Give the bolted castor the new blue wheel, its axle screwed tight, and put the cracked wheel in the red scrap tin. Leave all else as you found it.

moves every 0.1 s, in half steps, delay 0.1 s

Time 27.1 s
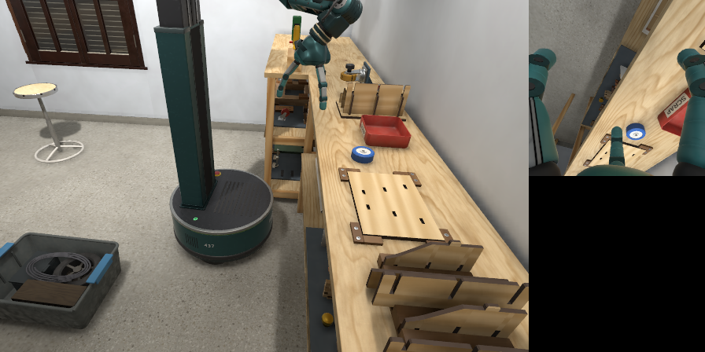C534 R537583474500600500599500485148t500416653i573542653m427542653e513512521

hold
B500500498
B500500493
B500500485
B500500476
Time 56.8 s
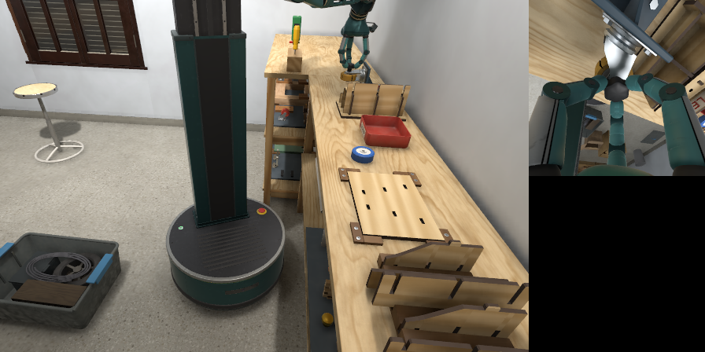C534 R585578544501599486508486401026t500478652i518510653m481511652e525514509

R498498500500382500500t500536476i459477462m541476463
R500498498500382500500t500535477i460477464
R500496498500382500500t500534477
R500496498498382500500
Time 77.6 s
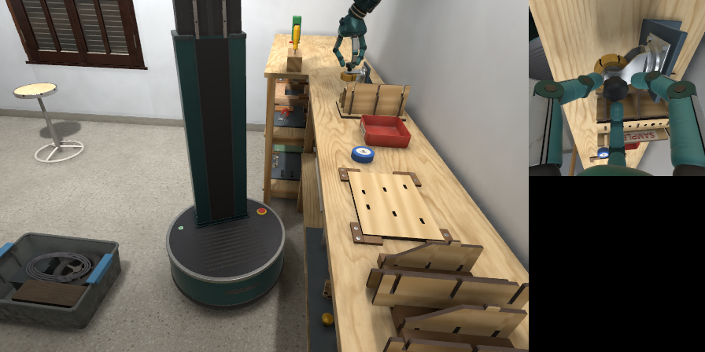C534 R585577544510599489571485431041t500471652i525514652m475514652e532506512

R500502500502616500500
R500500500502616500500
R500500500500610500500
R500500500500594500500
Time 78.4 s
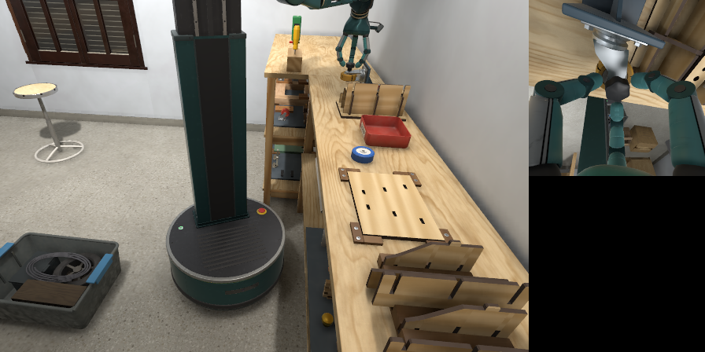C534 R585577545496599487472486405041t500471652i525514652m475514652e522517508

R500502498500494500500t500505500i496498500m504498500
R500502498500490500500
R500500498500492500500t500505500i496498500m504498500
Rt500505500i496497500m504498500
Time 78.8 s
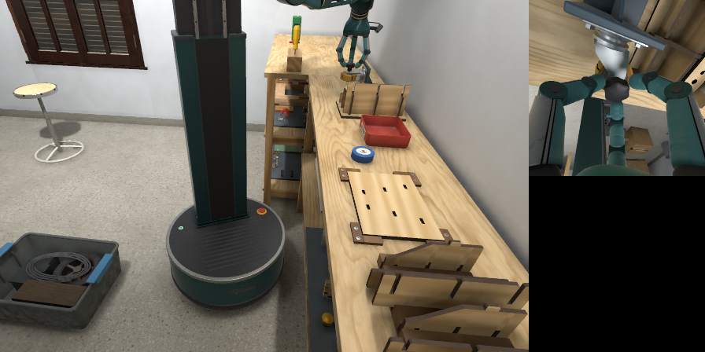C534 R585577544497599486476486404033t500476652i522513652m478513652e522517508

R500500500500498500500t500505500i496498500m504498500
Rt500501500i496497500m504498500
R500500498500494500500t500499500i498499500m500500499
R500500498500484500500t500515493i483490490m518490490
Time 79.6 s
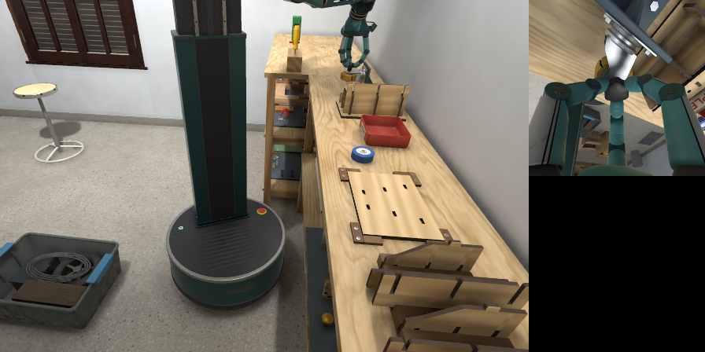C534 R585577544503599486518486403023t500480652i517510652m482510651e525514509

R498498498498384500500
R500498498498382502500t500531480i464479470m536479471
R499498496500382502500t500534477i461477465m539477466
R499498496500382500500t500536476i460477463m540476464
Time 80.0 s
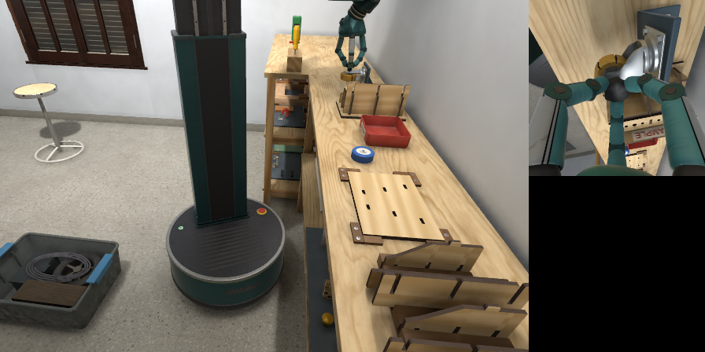C534 R584577544512599493585486449023t500480651i517510652m483510651e533505513

R501498496498382500500
R502498498498384500500m540476464
R502498498500384498500
R502498498500382498500
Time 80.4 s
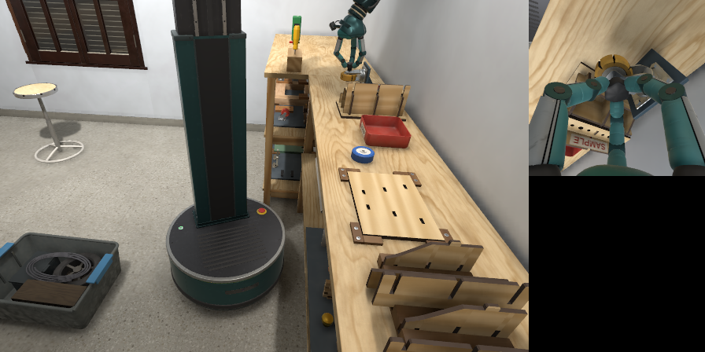C534 R584577544513599505594486530022t500481651i517510652m483510651e538496518

R504498497498382498500
R504498499498382498500
R504498499500382498500
R504498499500382498500
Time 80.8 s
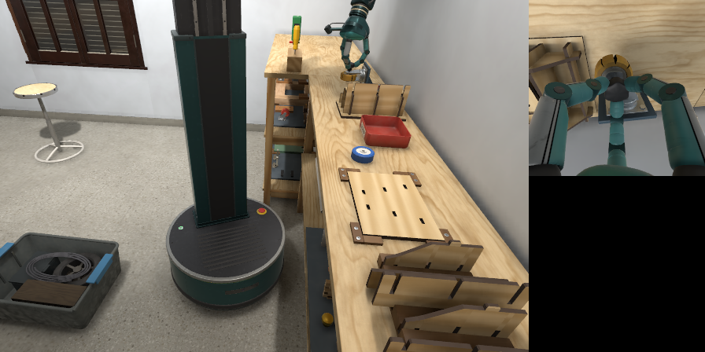C534 R584577544505599513540486591022t500481651i517510652m483510651e533500521

R504498499500382498500
R504498501500382498500
R504498501500382498500
R502498502502384500500
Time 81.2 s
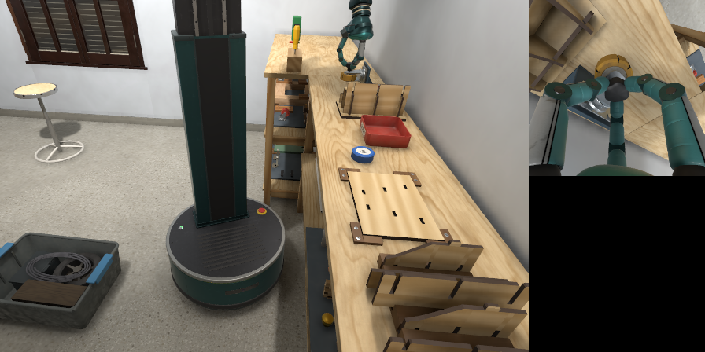C534 R585577544494599512458486590022t500481651i517510652m483510651e525510518

R502498502502396500500
R502498502502412498500
R502498502500428498500
R502496502500442500500t500533478i462477465m538477467
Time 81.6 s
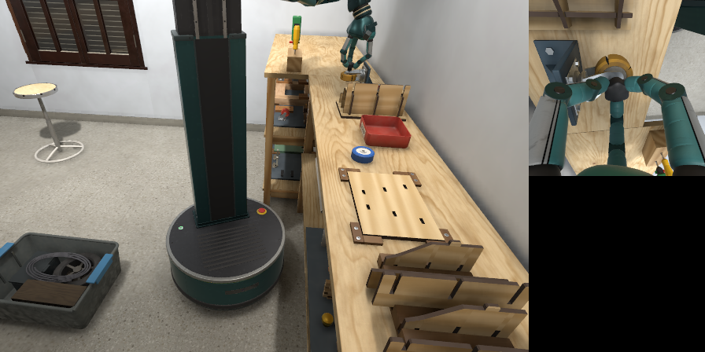C534 R585577544488599506411486544022t500481651i517510651m483510651e520516514

R500496500500466500500t500534478i461477466m539477467
R498496498502488500500t500535476i460476463m540476464
R498496500t500531480i465479470m536478471
Rt500526486i470482478m530481479
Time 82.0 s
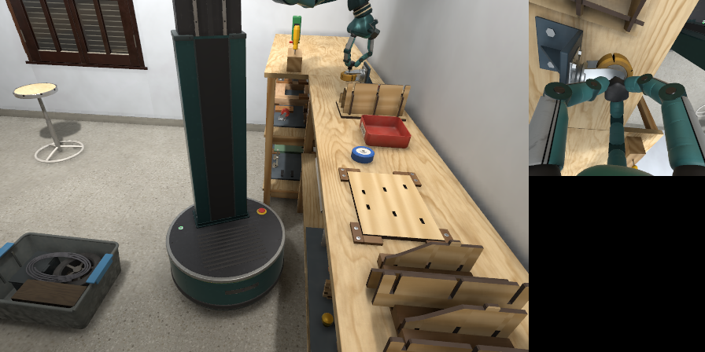C534 R585576544487599504406486530022t500481651i516510651m483510651e519517513

R498500500i470482478m530481479
Rt500526485i470481477m530481478
Ri470481477m530481478
Ri470481477m530481478
R500490500i470481477m530481478
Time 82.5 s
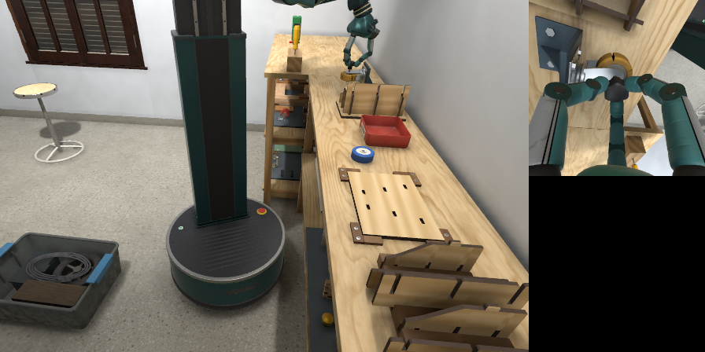C534 R585576544487599505406486530023t500480652i517510651m483510651e519517513

R500472500i470481477m530481478
R500454500i470481477m530481478
R498444498i470481478m530481478
R498442488500502500500i470481478m530481478
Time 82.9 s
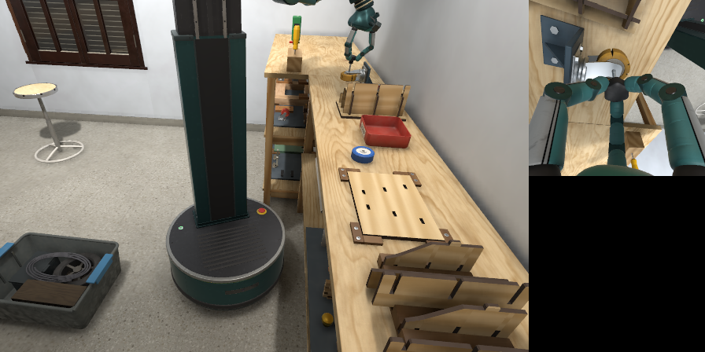C534 R585568544487599505406486531023t500480652i517510651m483510651e519517513

R498446474498506500500i470481477m530481478
R493460448498512502500i470481477m530481478
R491480420500520502500t500530482i467479473m534479474
R487494399500524500500t500533479i463477468m537477469
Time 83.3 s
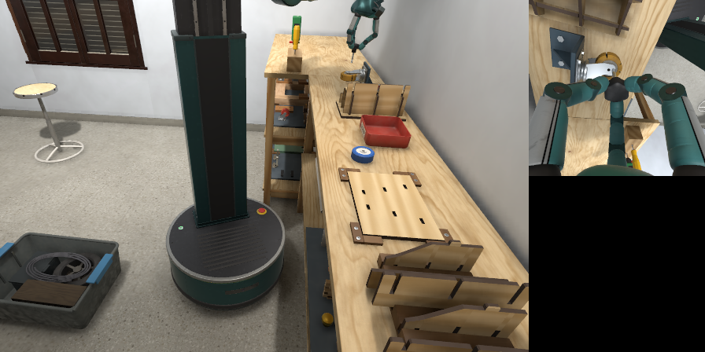C534 R584559534487599506409486538023t500480652i517510651m483510651e518519509

R486498391500526498500i464478469m536477470
R485500389498526500500i463477468m537477469
R485500389498528500500t500536476i461476463m540475464
R487500389498528500500i461476463m540475464
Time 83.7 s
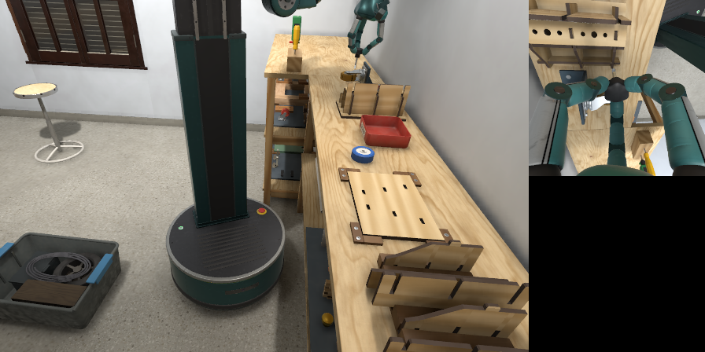C534 R581559514489599507416487553022t500480652i516509651m483510651e515523501

R487500389498526500500t500534478i463477467m538476467
R485500389498526500500i462476466m538476467
R485500389498528498500i463477467m538476467
R486500391498528498500t500529483i468480474m532479475
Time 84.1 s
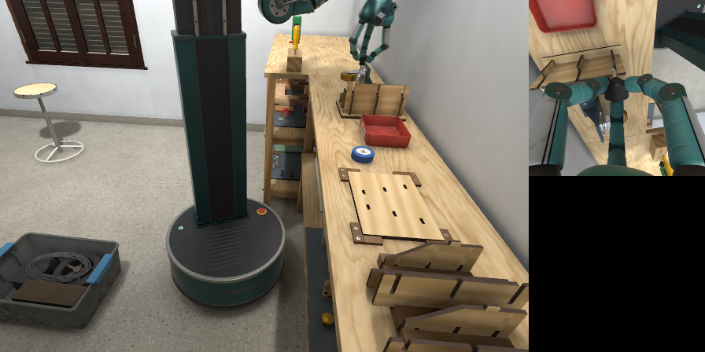C534 R578559488492599509430488571022t500481652i516509651m483510651e510527490

R486500391498526500500t500526485i471481478m529480478
R485500389498526500500i470481478m530480478
R487500389498526500500i470481478m530480478
R487500389498526500500i470481478m530480478
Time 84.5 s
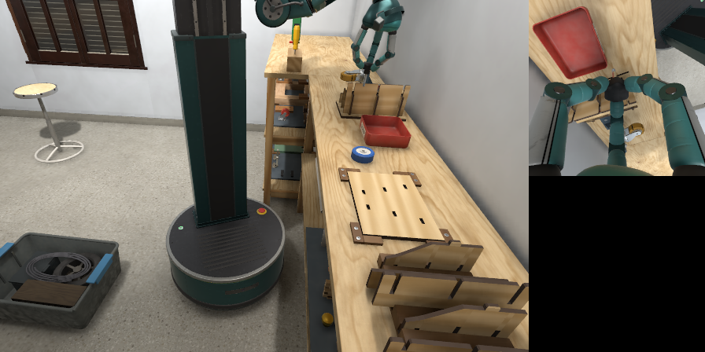C534 R575559465494599510445488583023t500480652i517510651m483510651e509527481

R487500389498528498500t500530482i467479473m533478474
R486500391498528498500t500533479i464477468m537476469
R486502393496526501500t500536476i461475463m540475464
R488514405496522501500i461475463m539475464
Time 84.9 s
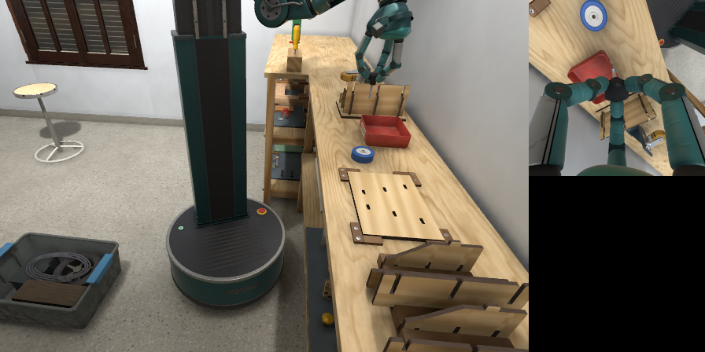C534 R572559442496599510463489592022t500481652i516509651m483510651e510525473

R491534424498518500500t500533479i464477468m536476469
R494548452498512500500t500536476i461475463m539475464
R496548476498506498500i461475463m539475464
R497538492i461475464m539475464
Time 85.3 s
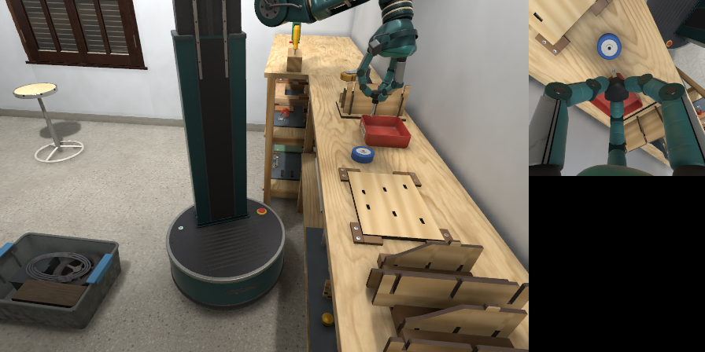C534 R571567430496599510471489595022t500481652i516509651m483510651e510525469

R500518500t500534478i463476467m537475467
Rt500529483i468479475m532478475
Rt500526485i471481478m529480478
Ri471480478m529479478
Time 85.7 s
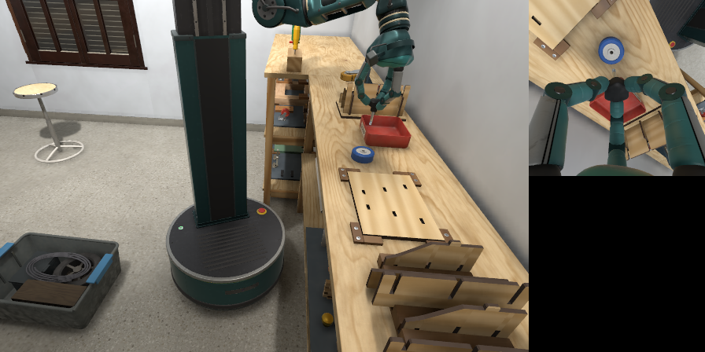C534 R571570430497600509471490595023t500480652i517510651m483510651e509525469

Ri471480478m529479478
Ri471480478m529479478
Ri471480478m529479478
Ri471480478m529479478
Ri471480478m529479478
Ri471480478m529479478
Rt500527485i471480478m529479478
R500502500i471480478m529479478
R498520498i471480478m529479478
R497540496i471480478m529479478
R495554495i471480478m529479478
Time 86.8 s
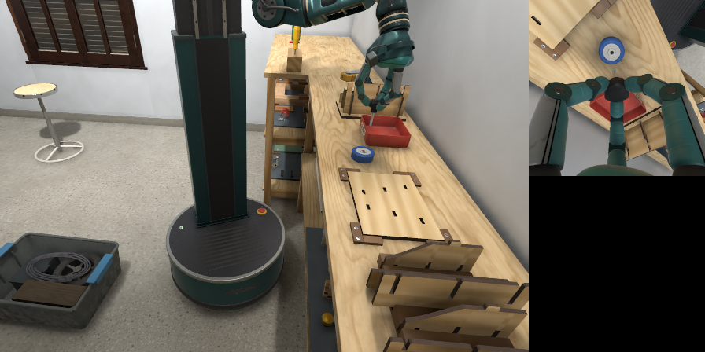C534 R570573430497600509471490595023t500480652i517510651m483510651e508526469

R497558494i471480478m529479478
R497556496500502500500t500528483i469479475m531478476
R500546500t500532480i466477470m534476471
R500532500500500500500t500535477i462476466m538474466
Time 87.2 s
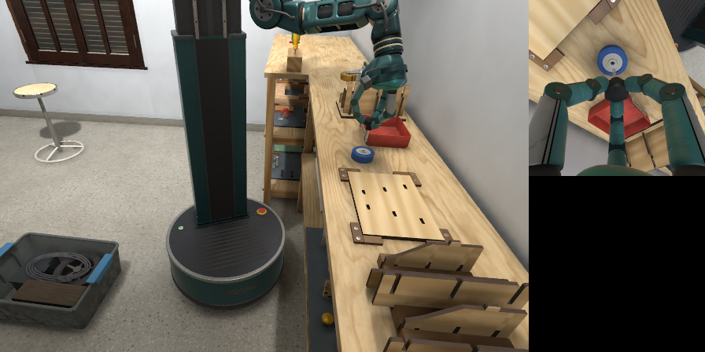C534 R570585429497599510472490595023t500480652i517510651m483510651e507526469

R500520500t500530482i467478473m533477474
R500516500t500527485i471480478m529479478
R500514500i471480478m529479478
R500508500i471480478m529479478
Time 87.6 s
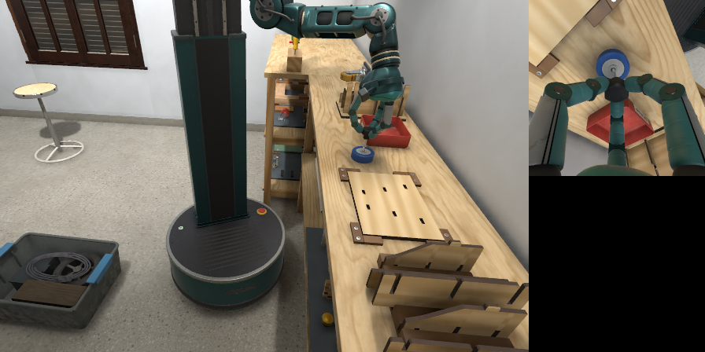C534 R570590429497599510472490595023t500480652i517510651m483510651e508526469

Ri471480478m529479478
Ri471480478m529479478
Ri471480478m529479478
Ri471480478m529479478
R500508500i471480478m529479478
R500516500i471480478m529478478
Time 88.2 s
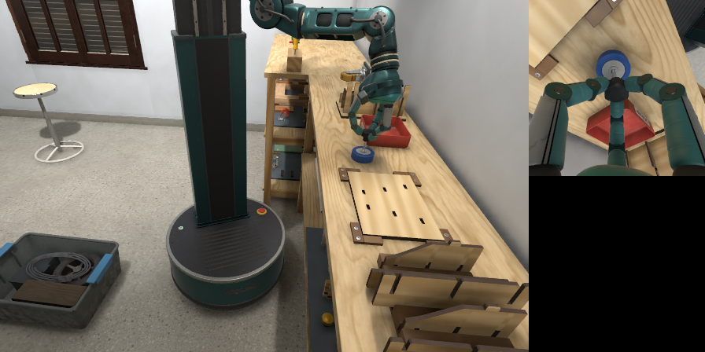C534 R570591429497599510472490595023t500480652i517510651m483510651e508526469

R500520500i471480478m529478478
R500518500i471480478m529478478
R500510500t500527484i471480478m529478478
Ri471480478m529478478
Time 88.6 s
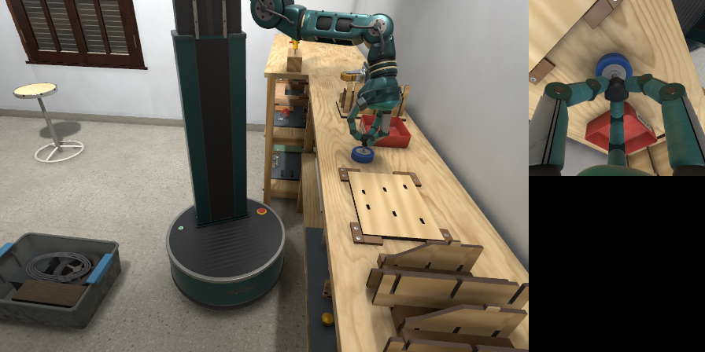C534 R570594429497599510472490595023t500480652i517510651m483510651e508526469

Ri471480478m528478478
Ri471480478m528478478
Rt500521489i478484485m523484485
Rt500507497i492494496m508494496
Rt500499500i500500501m500500501
R500500500500502500500t500499500i501500500m499500500
R500496500t500499499i501501499m499501499
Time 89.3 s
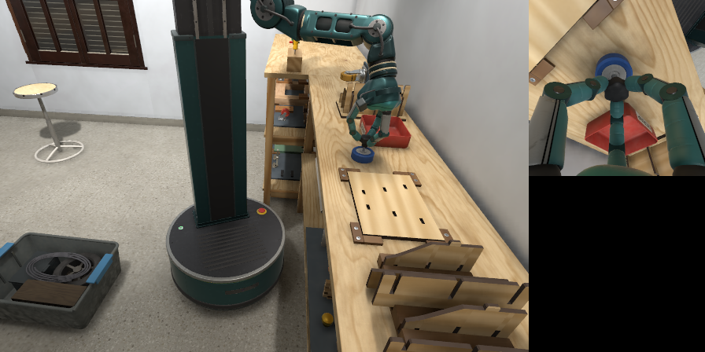C534 R570594429497599510472490595027t500478652i518510653m481511653e508526469

R500480500t500498499i501501499m499501499
R500462500t500495500i505503500m496503500
R500446502t500489500i511506500m490506500
R501438506t500485501i514508501m486508501
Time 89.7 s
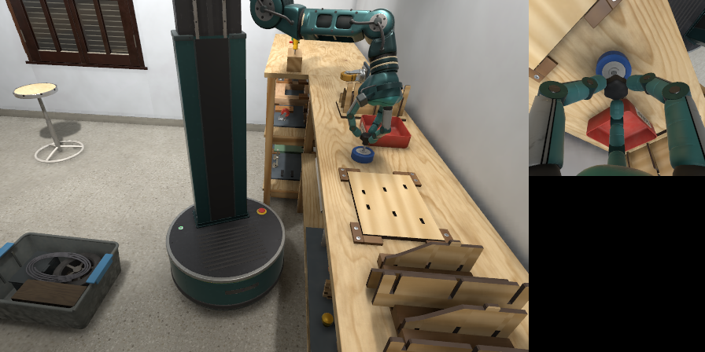C534 R570589429497600510473490596035t500474652i522512652m478513652e507526470

R501434518500498500500t500484500i515508500m486508500
R503434532500496500500t500489500i510506500
R507444556500494500500m495503500
R511458575498490500500
